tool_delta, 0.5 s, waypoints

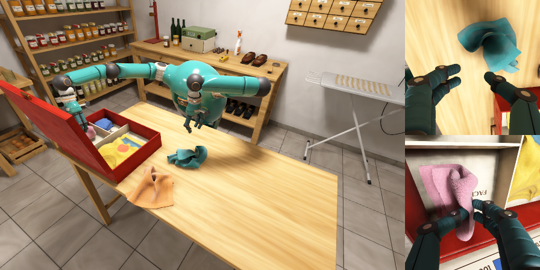R -580 616 762, 20 94 -29, 84 -31 -45, 4, tips 0 -14 145, 12 6 148, -12 7 148. L -15 561 745, 0 100 1, -65 1 -76, 37, tips 0 27 146, 12 -27 146, -12 -26 147. Base. Camera 714, 3 63 78, 100 -5 0

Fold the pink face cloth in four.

R497490476515498499496t500527486i500475486m500476486 L499500500500500501501t500500500i500500500m500500499 B500500500
